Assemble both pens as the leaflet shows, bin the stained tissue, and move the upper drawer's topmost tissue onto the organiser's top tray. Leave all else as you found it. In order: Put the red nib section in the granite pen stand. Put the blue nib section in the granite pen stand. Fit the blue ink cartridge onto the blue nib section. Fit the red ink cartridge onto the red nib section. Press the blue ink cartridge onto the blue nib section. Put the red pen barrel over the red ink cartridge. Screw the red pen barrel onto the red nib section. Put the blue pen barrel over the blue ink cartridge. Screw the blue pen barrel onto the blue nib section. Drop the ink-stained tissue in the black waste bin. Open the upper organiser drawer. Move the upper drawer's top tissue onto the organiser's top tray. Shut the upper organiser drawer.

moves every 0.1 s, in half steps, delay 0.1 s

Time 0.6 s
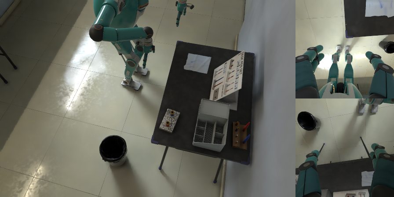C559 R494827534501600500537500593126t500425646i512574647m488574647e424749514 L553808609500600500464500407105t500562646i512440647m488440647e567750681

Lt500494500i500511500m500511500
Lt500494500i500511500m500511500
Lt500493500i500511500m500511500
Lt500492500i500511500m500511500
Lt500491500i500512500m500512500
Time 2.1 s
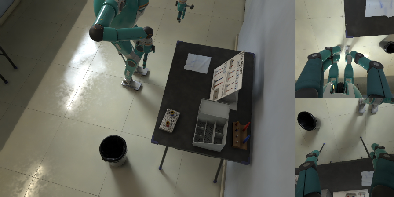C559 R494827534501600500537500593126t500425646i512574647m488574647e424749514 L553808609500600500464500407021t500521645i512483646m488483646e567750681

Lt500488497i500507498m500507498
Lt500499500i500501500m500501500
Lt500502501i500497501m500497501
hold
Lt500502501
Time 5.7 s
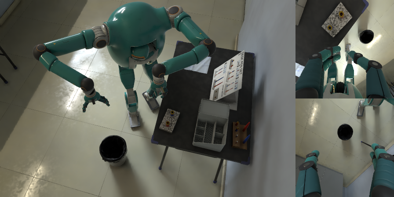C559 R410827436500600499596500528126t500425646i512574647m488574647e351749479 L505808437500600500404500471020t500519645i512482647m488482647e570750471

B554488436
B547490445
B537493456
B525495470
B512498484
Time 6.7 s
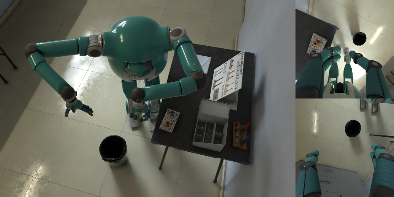C559 R390827428500600499600500509126t500425646i512574647m488574647e342749481 L484808410500600500400500490020t500519645i512482647m488482647e555750430

hold
hold
R500502500 L500504500
R498518501503500501500e503500494 L500520500503500501500e500534493
R499536503e509496488 L500538500e503566485
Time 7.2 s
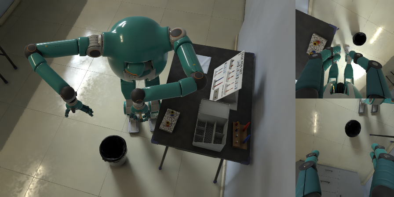C559 R390827427500600500600500509126t500425646i512574647m488574647e341749481 L484808409500600500400500490020t500519645i512482647m488482647e555750430

R503544501e500540496 L500546500e502578480
R503536498e486596508 L500532500e501566481
R501522497497500499500e486608515 L500518500497500499500e499550487
R498504497e491568512 L499502498e499526494
L500494500497500499500e497506499
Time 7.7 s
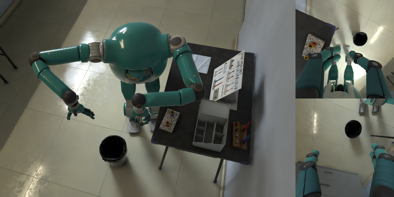C559 R390836427500600500600500509126t500425646i512574647m488574647e340768482 L484817409500600500401500490020t500519645i512482647m488482647e556768425

L500498500
hold
R500502500
E502500
E514498
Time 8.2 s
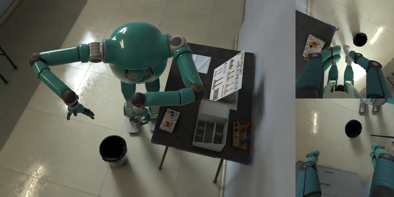C559 R390836427500600500600500509126t500425646i512574647m488574647e340768482 L484817409500600500401500490020t500519645i512482647m488482647e555768425

E539495
E570490
E601486
E627482
E645480
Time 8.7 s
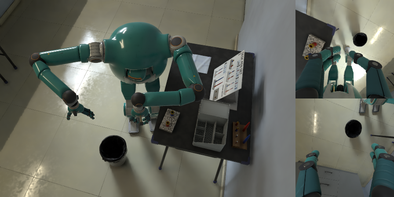C559 R390836427500600500600500509126t500425646i512574647m488574647e340767482 L484817409500600500401500490020t500519645i512482647m488482647e555768425

E654478
E653478
E643480
E623483
E595487
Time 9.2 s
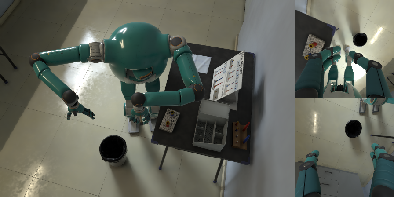C559 R390836427500600500600500509126t500425646i512574647m488574647e340767482 L484817409500600500401500490020t500519645i512482647m488482647e555768425

E562491
hold
hold
hold
hold
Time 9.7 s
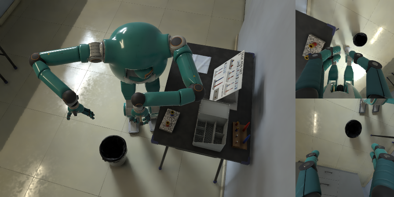C559 R390836427500600500600500509126t500425646i512574647m488574647e340767482 L484817409500600500401500490020t500519645i512482647m488482647e555768425

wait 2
L506500501
L527500501500490500500
L552498504500480500500
L579498505500470500500
L596498507500464500500
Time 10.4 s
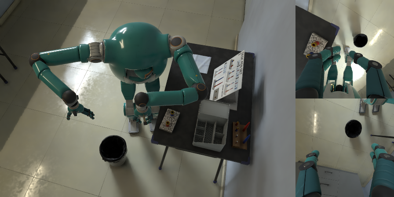C559 R390836427500600500600500509126t500425646i512574647m488574647e340768482 L489817410500600500402500483020t500519645i512482647m488482647e561768427

L602498507501462502500
L602496507501462502500
L603498506502460499500
L602498507502460499500
L602498507502462499500
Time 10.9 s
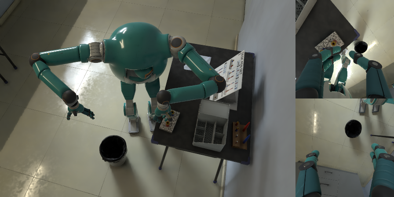C559 R390836427500600500600500509126t500425646i512574647m488574647e340768482 L519816412499600500416499446020t500519645i512482647m488482647e590767442

L602498507502462499500
L602498507502462499500
L603498506500462500500e556476575
Re498504501 L602498507500462500500e549470576
L602500507502460499500
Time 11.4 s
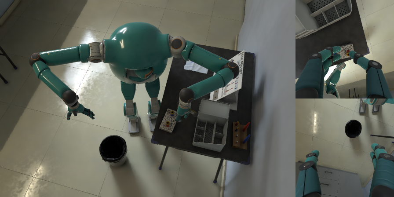C559 R390836427500600500600500509126t500425646i512574647m488574647e340767482 L545815414499600500438500422020t500519645i512482647m488482647e604763459

L602500507502460499500
L602498505500462500500
L603500506500462500500
L603500506500462500500
L602500507500462500500
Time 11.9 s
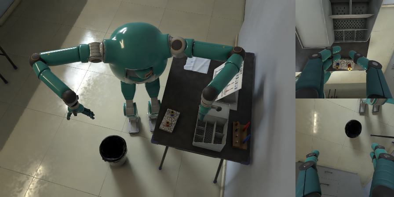C559 R390836427500600500600500509126t500425646i512574647m488574647e340768482 L573815417499600500471500404020t500519645i512482647m488482647e614757479

L602502507502462499500
L602502507500460497500
L602504507499460498500
L602504507500462500500
L603504506502462499500
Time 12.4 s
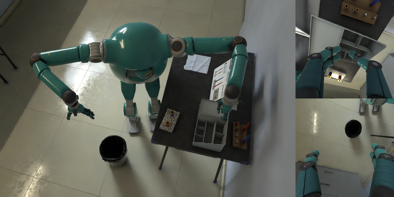C559 R390836427500600500600500509126t500425646i512574647m488574647e340768482 L604816419499600500511500401020t500519645i512482647m488482647e616752493

L600508506502468499500
L596510507499476498500
L579514505499488498500
L555516504
L527512501
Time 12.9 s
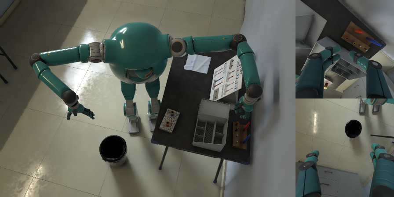C559 R390836427500600500600500509126t500425646i512574647m488574647e340768482 L628818421499600500533500405020t500519645i512482647m488482647e616752494

hold
hold
hold
L502520499500498500500
L503544497
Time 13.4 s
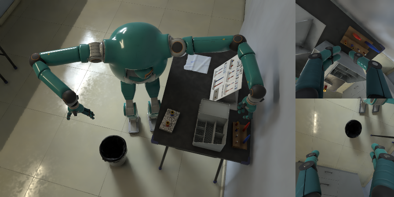C559 R390836427500600500600500509126t500425646i512574647m488574647e340768482 L631819421500600500532500405020t500519645i512482647m488482647e616753494

L503566497
L503574497
L502566499499498498500
L503546500e500506490
L502524499
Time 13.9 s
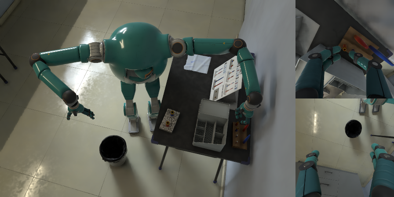C559 R390836427500600500600500509126t500425646i512574647m488574647e340768482 L632836421500600500534500406020t500519645i512482647m488482647e617758490

hold
hold
hold
hold
L498518501
L500536503
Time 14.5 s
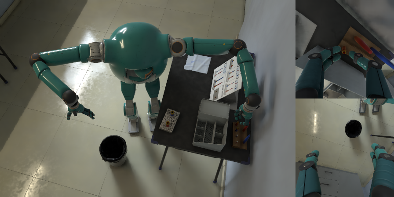C559 R390836427500600500600500509126t500425646i512574647m488574647e340768482 L632839420500600500534500406020t500519645i512482647m488482647e617758490

L500538503
L500528500
L499516498
hold
hold
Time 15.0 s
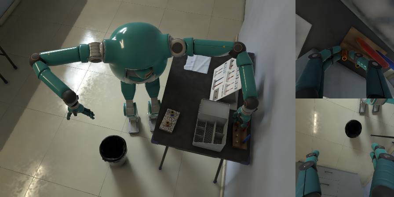C559 R390836427500600500600500509126t500425646i512574647m488574647e340768482 L631846421500600500534500406020t500519645i512482647m488482647e617760488

hold
Lt500494499m500507498
hold
Lt500494499
Lt500494499m500506498
Lt500494499m500505498
Lt500495500m500506498
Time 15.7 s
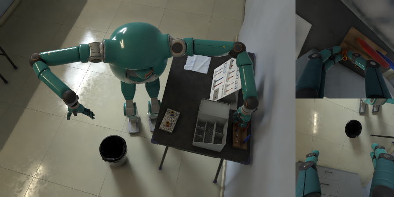C559 R390836427500600500600500509126t500425646i512574647m488574647e340768482 L632846421500600500534500406011t500513644i512482647m488488645e617760488

hold
Lt500495500
Lt500494499
hold
hold
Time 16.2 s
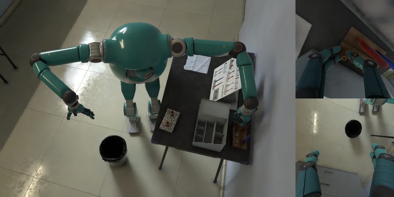C559 R390836427500600500600500509126t500425646i512574647m488574647e340768482 L632846421501600500534500406008t500510646i512482647m488488645e617760488

hold
hold
L500502503
hold
hold
hold
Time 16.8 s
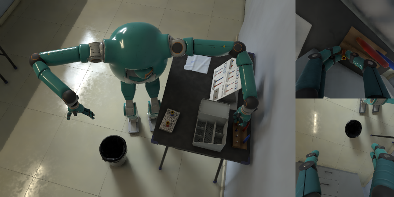C559 R390836427500600500600500509126t500425646i512574647m488574647e340768482 L631846421501600500534500406008t500510646i512482647m488488645e617760489

L501488502
L501474502
L499466498
L499472498
L500484500
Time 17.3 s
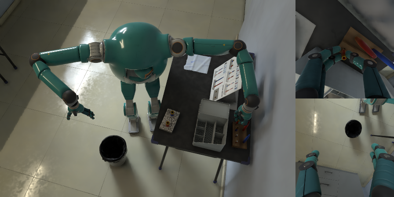C559 R390836427500600500600500509126t500425646i512574647m488574647e340768482 L631841421500600500534500406008t500510646i512482647m488488645e617758490

L500494500
hold
hold
hold
L497472500500502500500
L493442501500504500500
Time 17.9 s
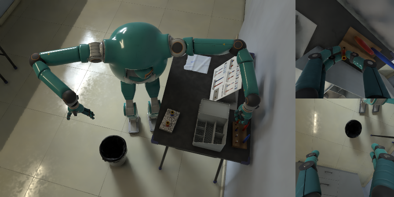C559 R390836427500600500600500509126t500425646i512574647m488574647e340768482 L631839421500600500534500406008t500510646i512482647m488488645e617757491

L480420501500506500500
L464410501500508500500
L444416501500508500500
L429430501501508502500
L413446501501508502500
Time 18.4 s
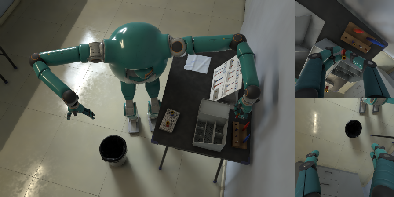C559 R390836427500600500600500509126t500425646i512574647m488574647e340768482 L623819421501600499528499404008t500510646i512482647m488488645e616751495

L403462502500508500500
L399476503500508500500
L396488502501508502500
L394498504501506502500
L395504501501506502500
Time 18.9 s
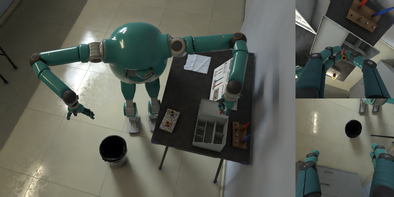C559 R390836427500600500600500509126t500425646i512574647m488574647e340768482 L597810422501600500521499402008t500510646i512482647m488488645e616750493

L396510502501508502500
L396516502501508502500e491518448
L396518502500508500500
L396522502500508500500
L399526503501508502500
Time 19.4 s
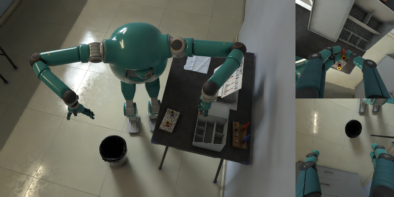C559 R390836427500600500600500509126t500425646i512574647m488574647e340768482 L566813422501600500514500401008t500510646i512482647m488488645e613757476

L399530503500508503500
L400534501498506501500
L402538503500506500500
L404542503500508500500e447538422
L410544504e447534432
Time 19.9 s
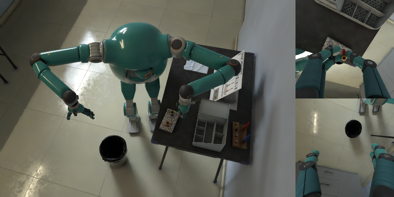C559 R390836427500600500600500509126t500425646i512574647m488574647e340768482 L541821422501600500508500400008t500510646i512482647m488488645e605766459

L430540503501502502500
L452534501501502502500
L476522502
L493508501498500501500
hold
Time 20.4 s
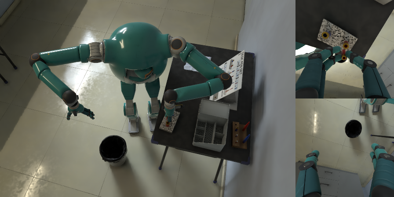C559 R390836427500600500600500509126t500425646i512574647m488574647e340768482 L524831422500600500505500400008t500510646i512482647m488488645e594773446

hold
hold
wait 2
L500498497
hold
hold
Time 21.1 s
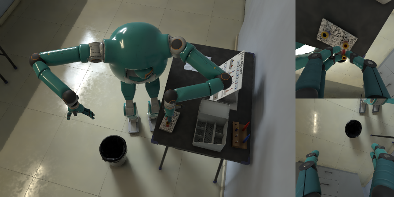C559 R390836427500600500600500509126t500425646i512574647m488574647e340768482 L524831422500600500505500400008t500510646i512482647m488488645e594773446

hold
L502506499497500497500
L502512496495498494500
L502514493495498494500
L503514495493498495500
L502516496
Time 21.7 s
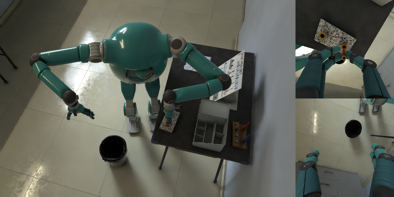C559 R390836427500600500600500509126t500425646i512574647m488574647e340768482 L524833421503600497505497400008t500510646i512482647m488488645e593774445

L500520500499500498500
L500522500
L500520500
L500512500
hold
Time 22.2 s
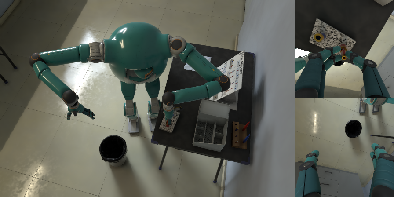C559 R390836427500600500600500509126t500425646i512574647m488574647e340768482 L525839421505600496506495400008t500510646i512482647m488488645e593777445

hold
hold
L500502500500498500500
L500504500
L501510502500498503500
L503514500
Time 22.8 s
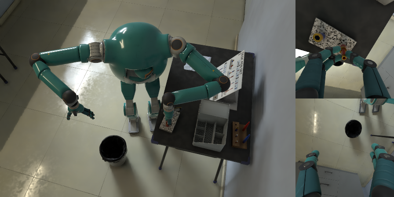C559 R390836427500600500600500509126t500425646i512574647m488574647e340768482 L525839421505600495507495400008t500510646i512482647m488488645e593778445

L502516499
L499514498
hold
L500504500
hold
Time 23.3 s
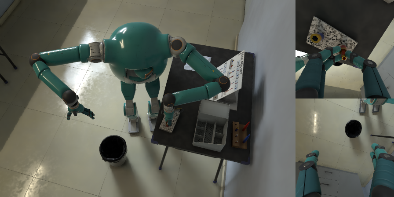C559 R390836427500600500600500509126t500425646i512574647m488574647e340768482 L525842421504600495507495400008t500510646i512482647m488487645e593779446

hold
Lt500498499m500503499
Lt500501500m500501500
Lt500502500i500498500m500499500
Lt500503500i500497500m500497500
Lt500504500i500495500m500496500
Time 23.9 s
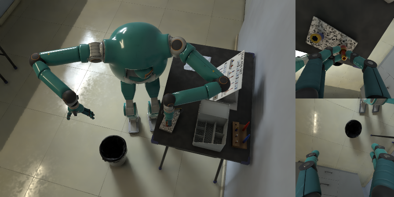C559 R390836427500600500600500509126t500425646i512574647m488574647e340768482 L525843421504600495507495400011t500511646i512481647m488486646e593780446

Lt500510500i500494500m500493500
Li500498500m500494501
Li500502500m500498501
Lm500500501
hold
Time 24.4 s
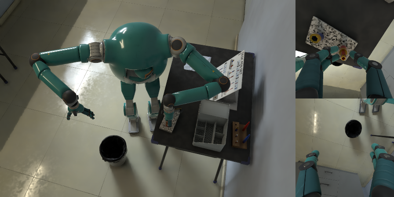C559 R390836427500600500600500509126t500425646i512574647m488574647e340768482 L525843421504600495507495400026t500521646i512478647m488480646e593780446

hold
hold
L503472500t500497499i500501500m500501500
L514446499500498500500t500493498i500504499m500504499
L547442495502496499500t500497499i500502499m500502499
L581454491503494500500t500494499i500505499m500505499e551452554
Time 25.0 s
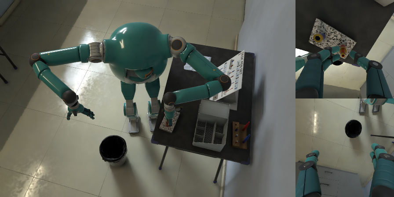C559 R390836427500600500600500509126t500425646i512574647m488574647e340768482 L526837421504600495508495400021t500519645i512480646m488481646e594776447

L599464489501492502500t500502501i500500501m500499501e562452573
L605470489501492502500e556458578
L605474489501492502500
L606478488501492502500m500499500
L606482488501492502500
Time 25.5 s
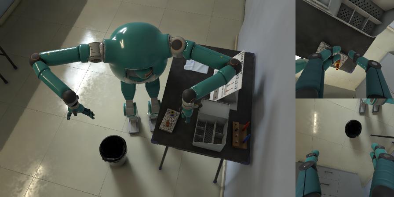C559 R390836427500600500600500509126t500425646i512574647m488574647e340768482 L555826418503600497515496401020t500518645i512482647m488482647e611763470

L606484488503492500500
L606486488502492499500
L606488488500492500500
L608492490501492502500
L609498488501492502500
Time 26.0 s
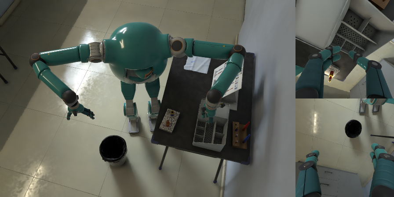C559 R390836427500600500600500509126t500425646i512574647m488574647e340768482 L581822415502600498522498403020t500519645i512482647m488482647e615758482

L608502487500492500500
L606506488500492500500
L605516489500492500500
L605526489500492500500
L598544490500494500500e499516483
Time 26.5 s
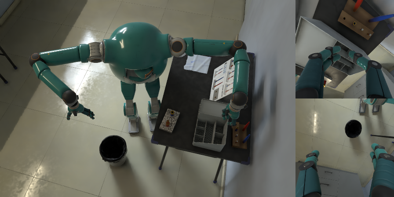C559 R390836427500600500600500509126t500425646i512574647m488574647e340768482 L611823413500600499529499404020t500519645i512482647m488482647e616757487

L582558490500494500500
L553560493
L526554497
L507532499
L500512500
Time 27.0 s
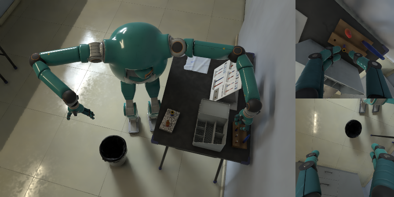C559 R390836427500600500600500509126t500425646i512574647m488574647e340768482 L630837411500600500533500406020t500519645i512482647m488482647e616763482

hold
hold
L500506503
L498516504
L498524501500498500500
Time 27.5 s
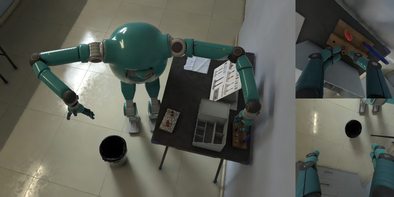C559 R390836427500600500600500509126t500425646i512574647m488574647e340768482 L630839411500600500533499406020t500519645i512482647m488482647e616763482

L500528500
L500526500
L500520500
L500512500
hold
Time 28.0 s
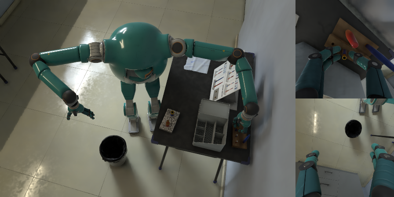C559 R390836427500600500600500509126t500425646i512574647m488574647e340768482 L630846411500600500534499406020t500519645i512482647m488482647e616766482

hold
hold
Lt500494499m500507498
hold
Lt500494499
Lt500494499m500505499
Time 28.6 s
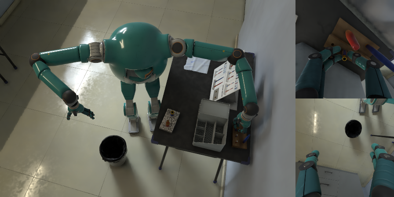C559 R390836427500600500600500509126t500425646i512574647m488574647e340768482 L630846411500600500534499406013t500514645i512482647m488487645e616766481

Lt500494499m500505499
Lm500506498
Lt500495499
Lt500494499
hold
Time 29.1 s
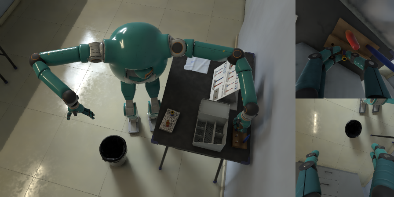C559 R390836427500600500600500509126t500425646i512574647m488574647e340768482 L630846411500600500534499406009t500511645i512482647m488488645e616766481

hold
hold
L500486500
L500472500
L500468500
L500472500
